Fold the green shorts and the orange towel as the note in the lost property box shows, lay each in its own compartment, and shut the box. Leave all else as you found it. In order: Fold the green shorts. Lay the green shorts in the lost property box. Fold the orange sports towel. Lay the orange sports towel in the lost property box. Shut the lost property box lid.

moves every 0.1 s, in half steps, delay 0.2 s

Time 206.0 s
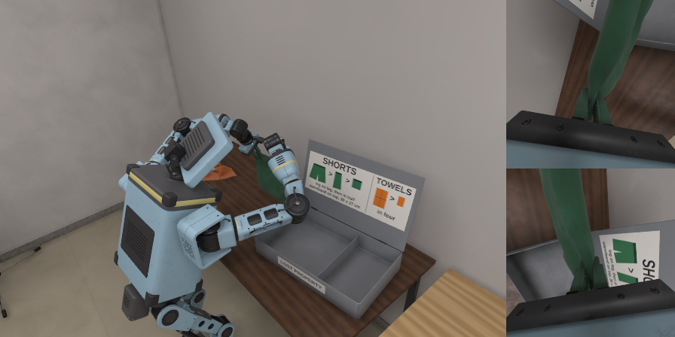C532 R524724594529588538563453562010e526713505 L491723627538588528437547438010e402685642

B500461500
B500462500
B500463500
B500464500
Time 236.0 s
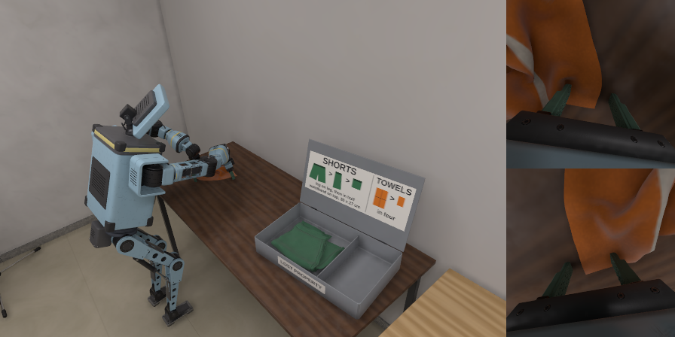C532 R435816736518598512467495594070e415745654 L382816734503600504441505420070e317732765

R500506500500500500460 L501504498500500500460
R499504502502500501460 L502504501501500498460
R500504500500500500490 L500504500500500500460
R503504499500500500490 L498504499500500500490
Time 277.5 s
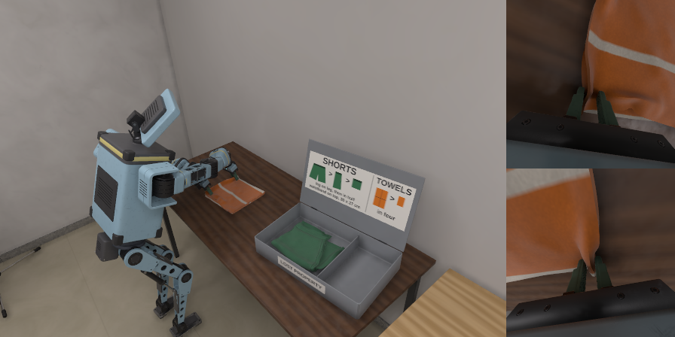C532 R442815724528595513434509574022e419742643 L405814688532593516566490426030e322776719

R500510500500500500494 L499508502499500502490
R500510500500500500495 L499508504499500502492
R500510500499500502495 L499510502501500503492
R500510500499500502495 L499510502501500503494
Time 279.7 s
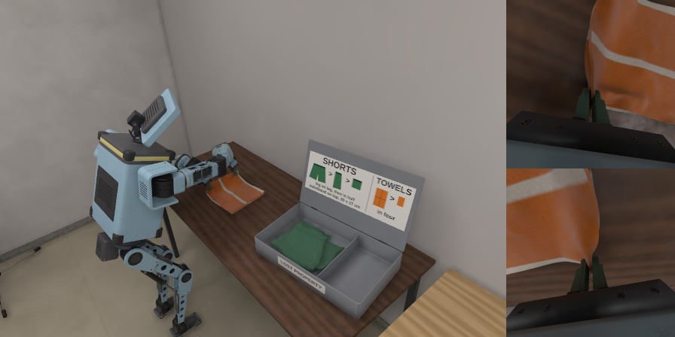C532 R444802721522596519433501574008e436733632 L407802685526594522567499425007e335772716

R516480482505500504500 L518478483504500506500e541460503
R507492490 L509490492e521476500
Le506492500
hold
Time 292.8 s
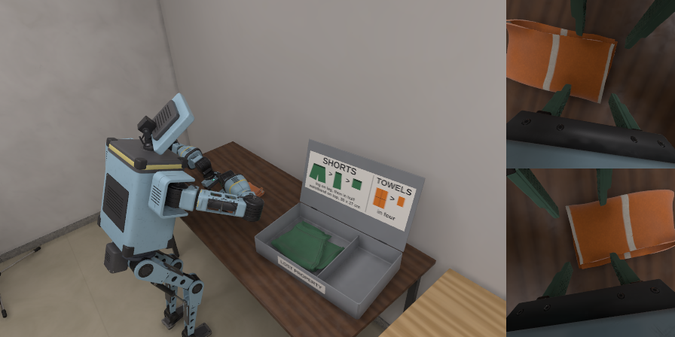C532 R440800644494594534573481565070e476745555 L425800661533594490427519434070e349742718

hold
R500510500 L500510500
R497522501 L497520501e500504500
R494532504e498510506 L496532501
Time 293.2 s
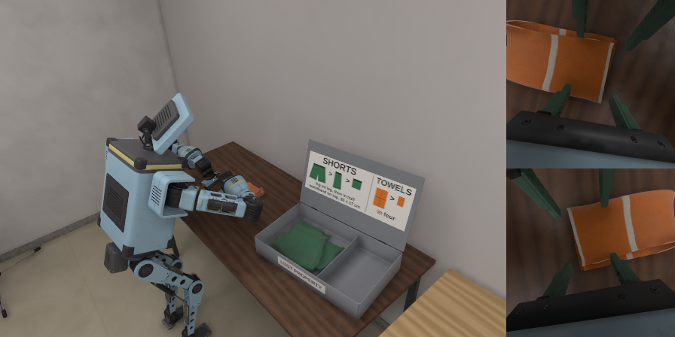C532 R440801644494594534573481565070e476745555 L425801661533594490427519434070e349743717

R496536505 L497536503
R496538505 L495540503
R494540504 L496540501
R495532503 L497534501
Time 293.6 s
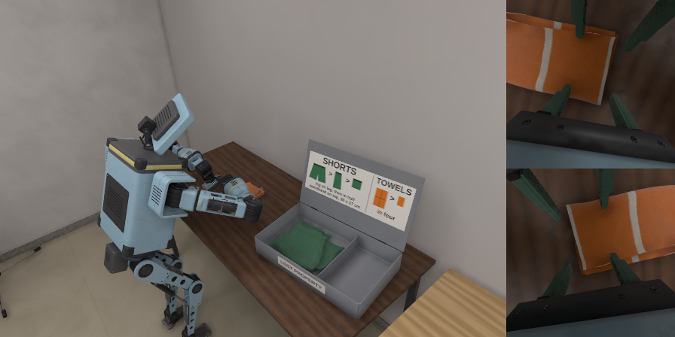C532 R439808645494594534573481566070e475748556 L424808661533594490427519434070e348746717

R497522503 L497522501
R497514501 L498512499
hold
hold
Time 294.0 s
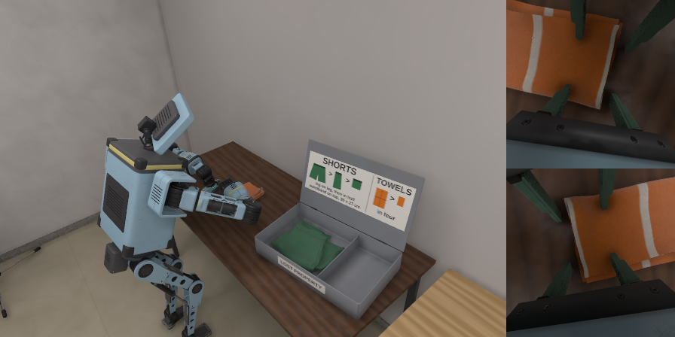C532 R438814646494594534573481566070e474751557 L424813661533594490427519434070e348748716

L498508499502500501500
hold
hold
R500504500
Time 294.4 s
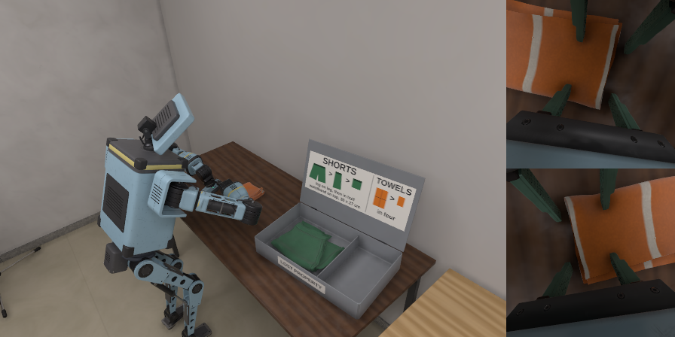C532 R438815646494594534573481566070e473751557 L424813661533594490427519434070e348748716

R500506500
R502508501
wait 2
R502508501506500496475 L500508500506500496475
R500508500509500490500 L500508500509500492500
R505508504 L499510502506500494500
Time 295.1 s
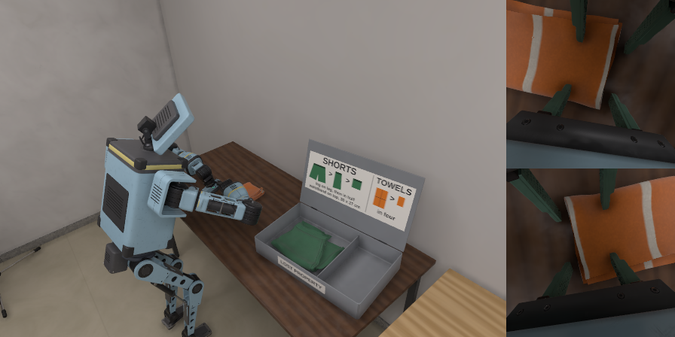C532 R438815646494594534573481566070e473752557 L424813661534594491427520435070e348748716

hold
R505508504503502499500
hold
hold
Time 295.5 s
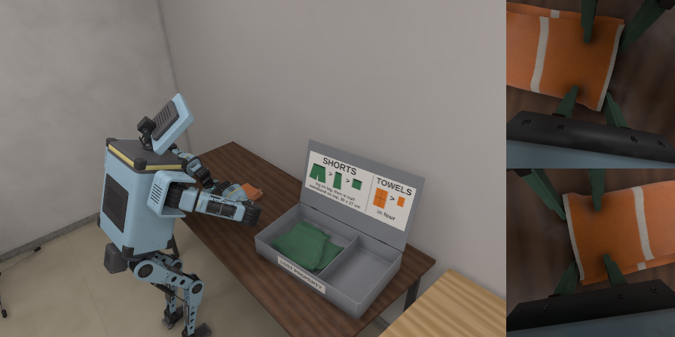C532 R437815645497593537572476565046e473752556 L423814661536593493427524436045e347749716

R504508506501500498500
hold
hold
R505508504509500492490 L505508504507500492490
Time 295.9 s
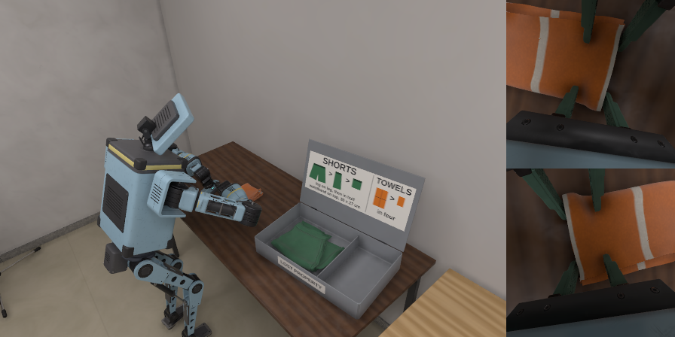C532 R437815645498593537572476565046e473752556 L423814661536593493427524436045e347749716

R505508504513500485490 L505508504513500485490
R506510506514502483490 L506508506516498484490
R506510506513502485490 L506510506513498485490
R508512509509500490490 L508510507509500490490
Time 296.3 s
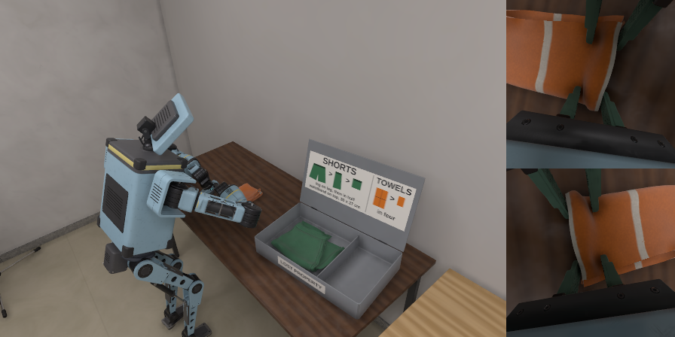C532 R437814645505590543570466563037e472754554 L423813661543590499429533437033e346750716

R504510506505500497490 L505510504504500495490
R506510506503500499490 L507510504501498498490
R505508504501500498490 L503508503500498500490
R503508503501500498490 L501508503500500500491
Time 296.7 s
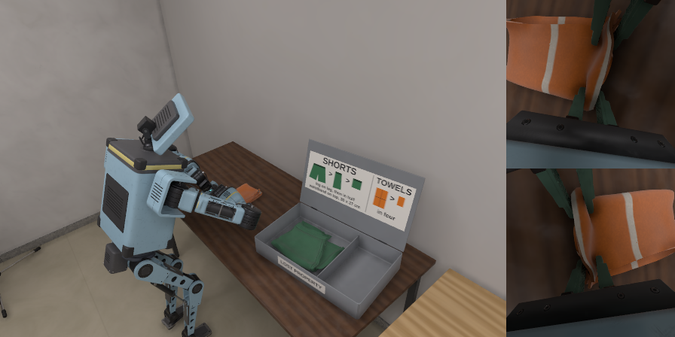C532 R437815645508588546569461562020e472755553 L424814661547588503431539439019e346752715

R502510501500502500493 L499506504500500500492
R502510501499502502493 L499506504499500502492
R503512499497500501495 L499508502499500502492
R503512497498500499495
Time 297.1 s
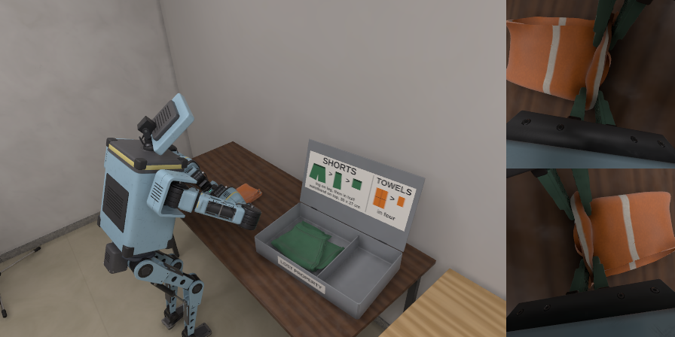C532 R438814646509588548569460561010e472755553 L424814661548588503431539439016e346752715

R501512496498500499495
hold
R501510496 L499506504
R503502497 L499498504
R503492499 L501488504e505486504
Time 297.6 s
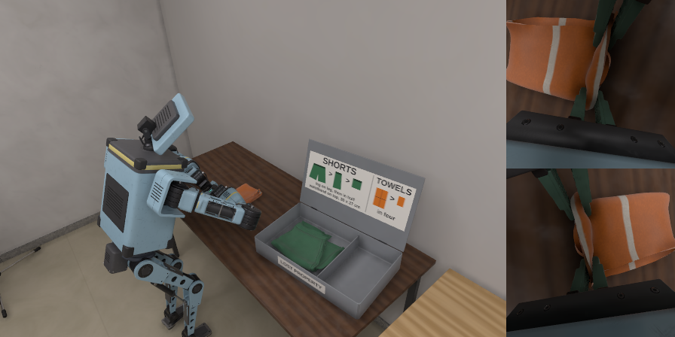C532 R438814646509587548568460561009e472755553 L424814661548588503431540439016e346752715

R504480501 L503476505e509480505
R506468502 L504466506e506478506
R509460505 L506462506e506478506
R508460507 L508462509e506476506
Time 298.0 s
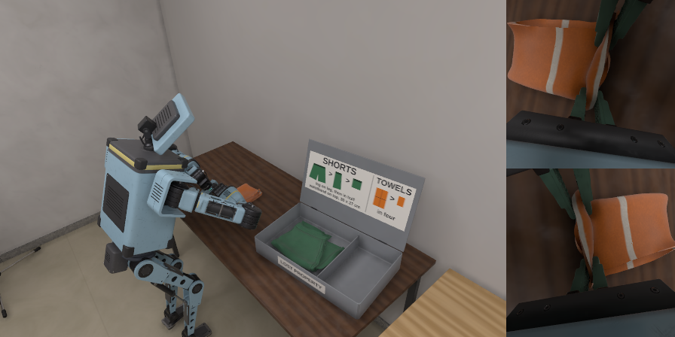C532 R438811646508588547569461561009e473753554 L424810662547588503431539439016e347749717

R510464507 L508464509
R511466510e510474509 L511464512
R512472508 L510472509
R508480507 L508480509
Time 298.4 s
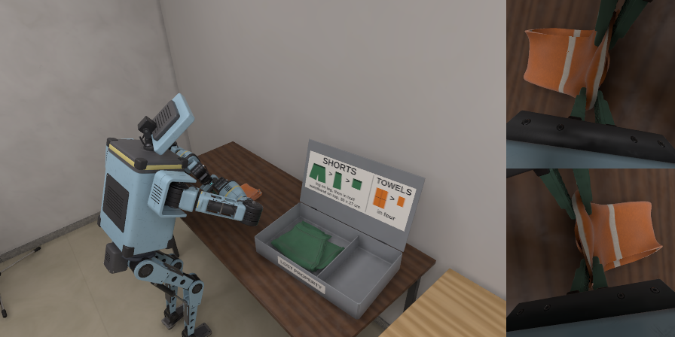C532 R440802648508588547569461561009e475748555 L426802663547588503431539439016e348743718

L503490505500498500500
R502498501 L501496503
hold
hold
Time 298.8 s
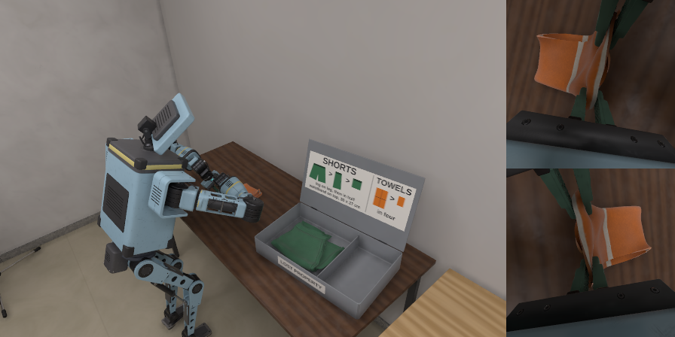C532 R441799649508588547569461561009e476746556 L428798665547588503431539438015e348742718

R505486504 L503486503
R510472507 L508472509
R515458513 L514458515502500501500
R520450517501500498500 L519450519503500499500
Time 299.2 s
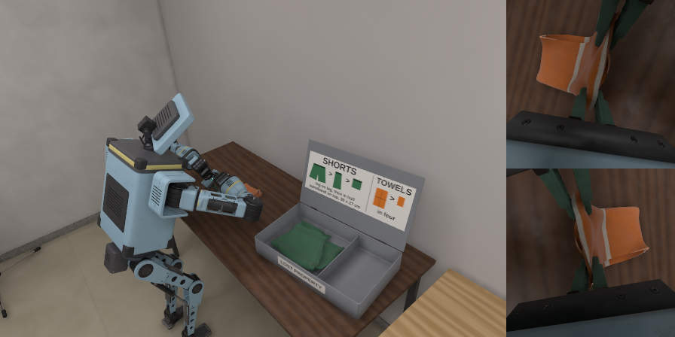C532 R442796650508588547569461561009e476745556 L429795665547588503431539438015e348740719

R524446518 L521446519
R523446520501500498500 L522446522
R523448520501500498500 L524446524
R526450523501500496500 L524450524503500499500e507464504
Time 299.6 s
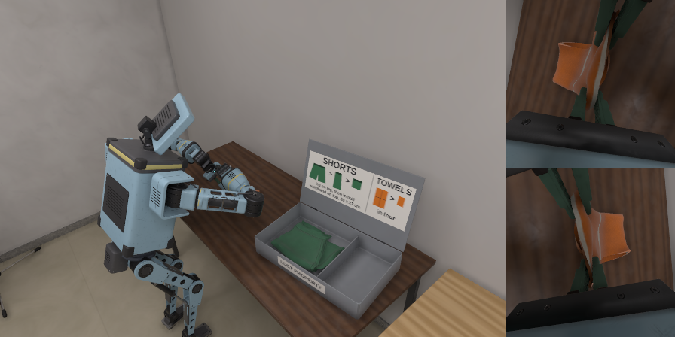C532 R447784654509588547568460561008e478739559 L433784670548588504432540439015e350734720

R529452526 L527452526e508466502
R529454526503500499500 L531452529503500499500e508470501
R531454527503500497500 L533454529503500497500e506472500
R533456527 L531456529
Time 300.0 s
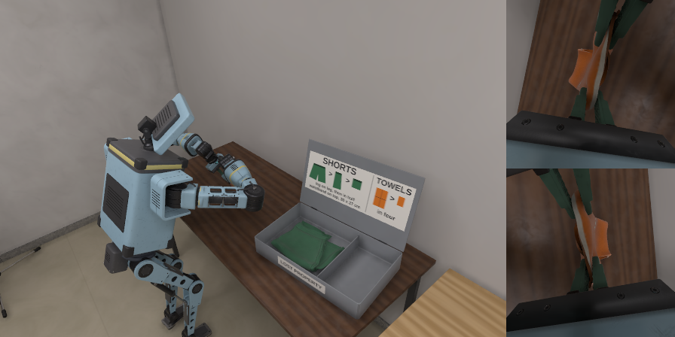C532 R453773660510587548568459561008e479733562 L439773675549587505432541440015e352726720

R533454527 L531452529
R531454527501500496500 L529454528501498498500
R532450525 L529452526503498497500
R529450522 L528450524
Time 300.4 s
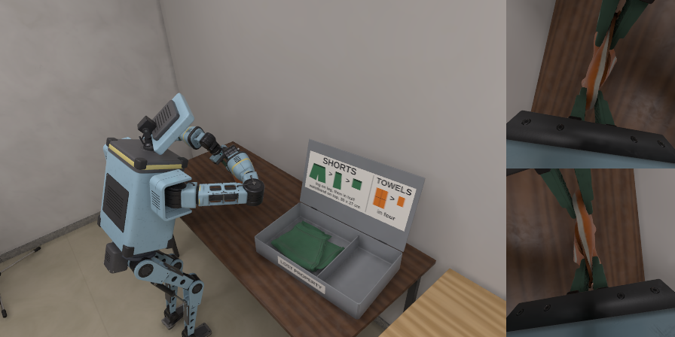C532 R460763666511586549567457560008e479728566 L446763681550586505433543440015e354721720

R530448518501502496500 L529448520
R533448515e501466509 L532446517503500499500
R532446510 L530446512504498499500
R530446505501500498500 L527446507
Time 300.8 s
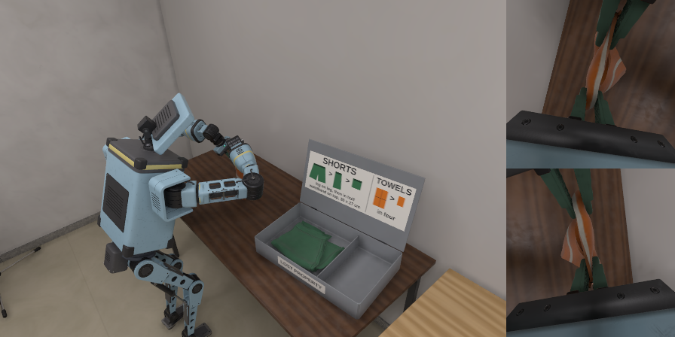C532 R466752670513586550567456560008e479722569 L453751685551586507433544440015e357716718

R523444499499502496500 L522444503
R518444495 L517444499502500501500e518462485
R517442493 L514442494
R516442490 L513442492502498501500
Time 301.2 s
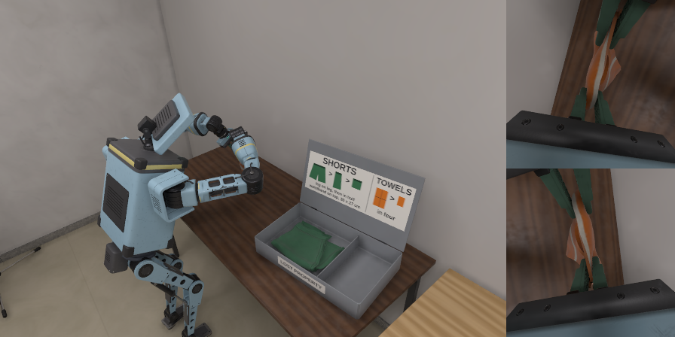C532 R472740670514586549567455559008e479716570 L458739686551586508433545441015e362708714

R516442488 L516440490
R515444486499500497500 L516442490502498501500
R514454488 L512452489
R509466490499502497500 L507466492
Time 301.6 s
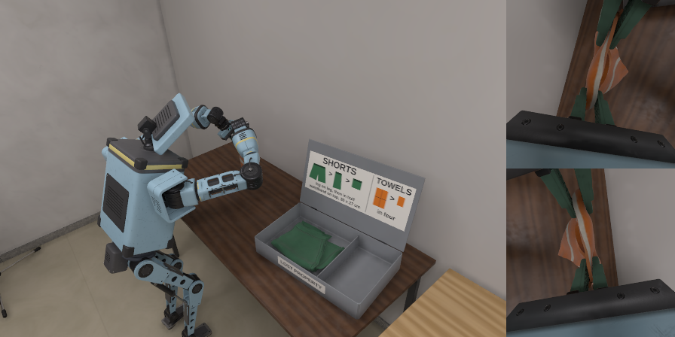C532 R475727668514586549567455559008e479710570 L461726683550586509433545440015e366701709

R506482496 L503484497
hold
L499500502
hold
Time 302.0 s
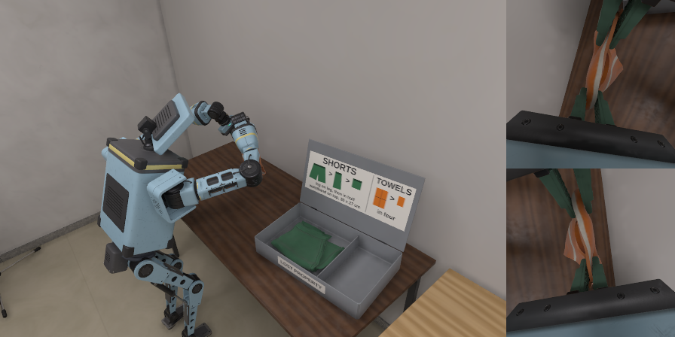C532 R476722667515586549567455559008e479708570 L462722682550586509434545441015e368699707

hold
hold
hold
hold
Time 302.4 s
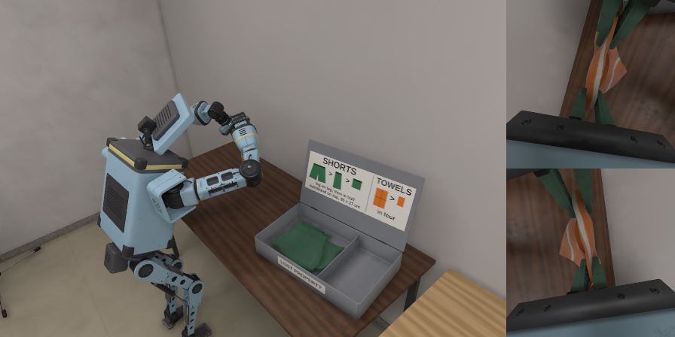C532 R476722667515586549567455559008e479708570 L462722682550586509434545441015e368699707

hold
hold
hold
hold
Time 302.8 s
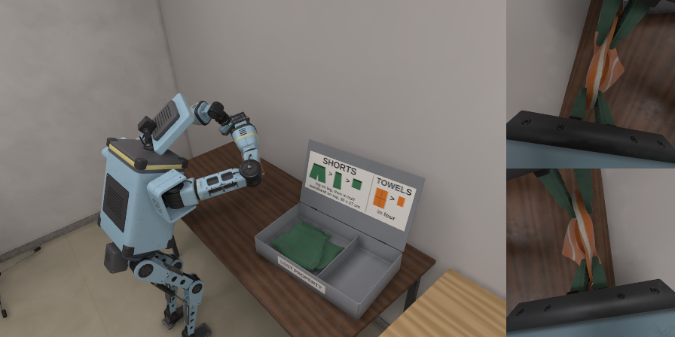C532 R476722667515586549567455559008e479708570 L462722682550586509434545441015e368699707

hold
hold
hold
hold
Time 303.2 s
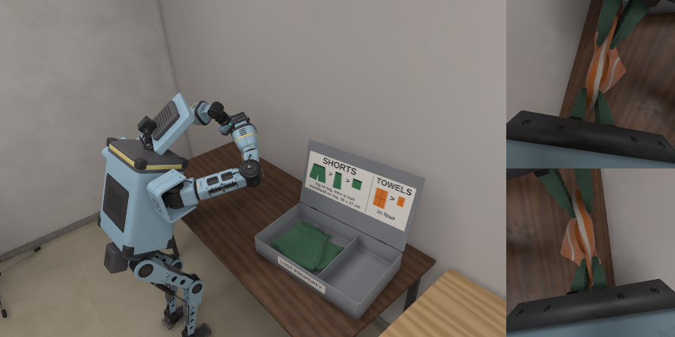C532 R476722667515586549567455559008e479708570 L462722682550586509434545441015e368699707

hold
hold
hold
hold
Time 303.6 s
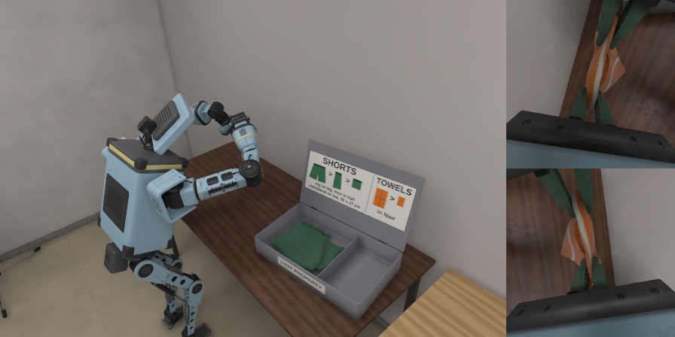C532 R476722667515586549567455559008e479708570 L462722682550586509434545441015e368699707

hold
hold
hold
hold
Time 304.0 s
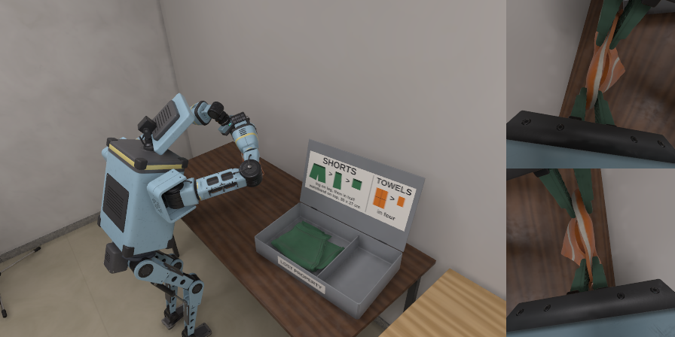C532 R476722667515586549567455559008e479708570 L462722682550586509434545441015e368699707

hold
B500499500
B500497500
B499495500
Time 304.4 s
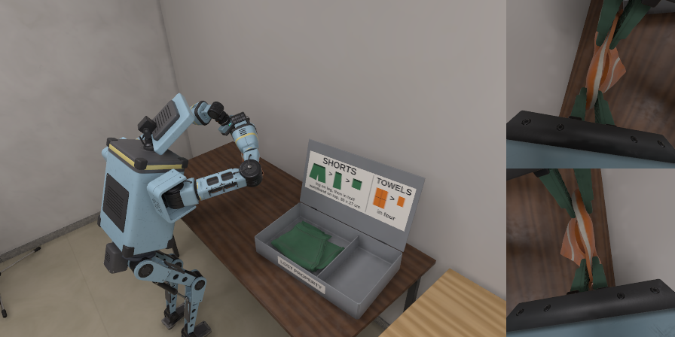C532 R476722667515586548567455559008e479708570 L462722682550586509434545441015e368699707

B499493500
B499490500
B499488500
B499486500
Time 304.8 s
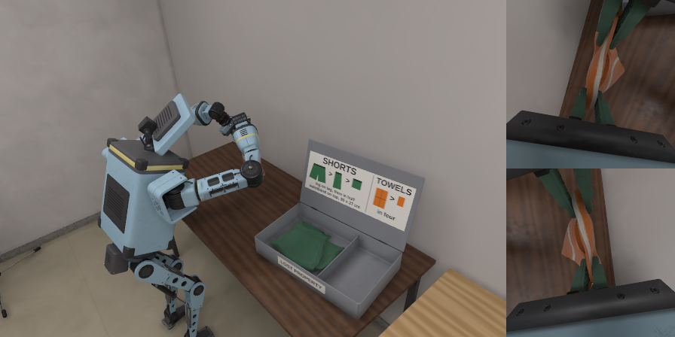C532 R478722664515586548567455559008e481708567 L464722680550586509434545441015e370699705

B499484500
B498482500
B498480500
B498478500
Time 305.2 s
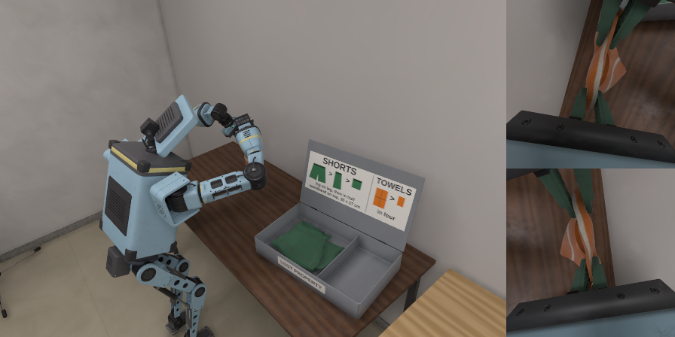C532 R482722659515586548567455559008e485708562 L468722674550586509434545441015e374699699

B498477499
B498475499
B497473500
B497471500
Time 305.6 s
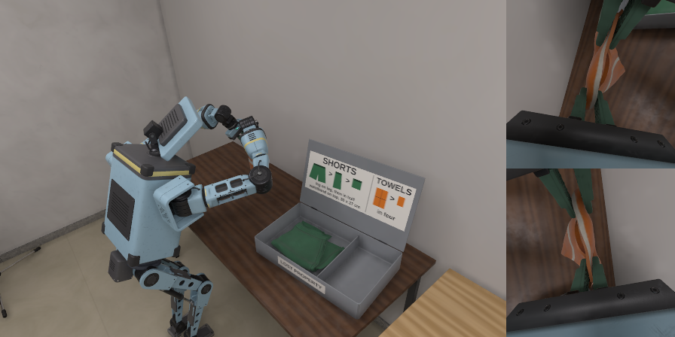C532 R488722650515586548567455559008e491708553 L475722666550586509433545441015e380699691

B497470500
B497469500
B497467500
B497466500
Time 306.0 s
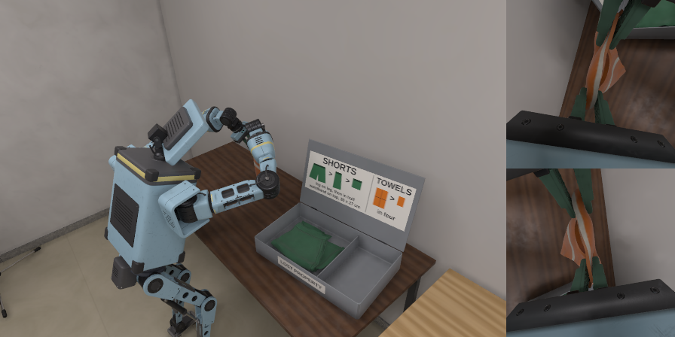C532 R496722640515586548567455559008e499708543 L482722655550586509433545441015e388699680

B497465500
B497464499
B496463499
B496462500
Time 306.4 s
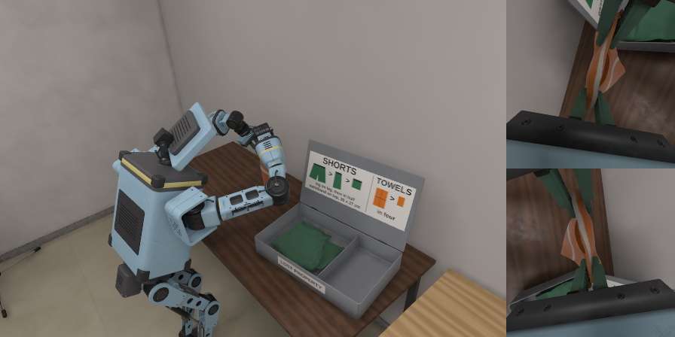C532 R506722627515586548567455559008e508708530 L492722643550586509433545441015e397699668

B497462500
B497461500
B496461500
B496460500
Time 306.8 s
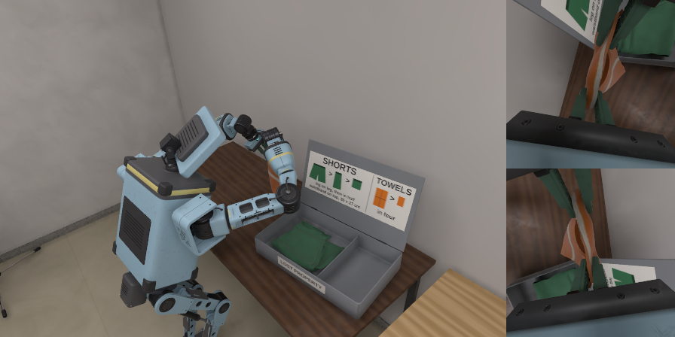C532 R516722613515586548567455559008e518708517 L502722629550586509433545441015e408699654

B496460499
B496460500
B496460500
B496460500
